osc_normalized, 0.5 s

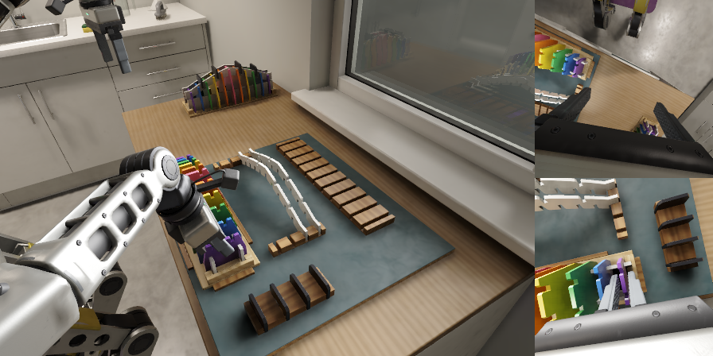R 348 -365 79, 36 -8 -93, -22 -98 0, 16. L 391 104 294, 0 0 -100, 0 100 0, 110. Base. Camera 179 -728 528, 48 63 -61, 77 -64 -5

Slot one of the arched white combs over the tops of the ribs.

[0.038, 0.023, 0.386, -0.022, 0.019, 0.084, 0.70, 0.000, 0.000, 0.000, 0.000, 0.000, 0.000, -1.00, 0.000, 0.000, 0.000]
